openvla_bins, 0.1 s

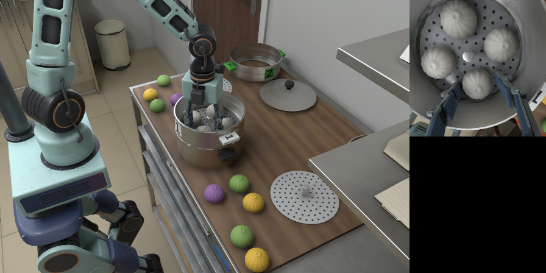R -3 -18 1013, 1 75 67, 95 21 -25, 68. Base. Camera 789, -1 -75 -67

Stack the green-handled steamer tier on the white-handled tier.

130 115 125 128 128 128 126 128 128 128
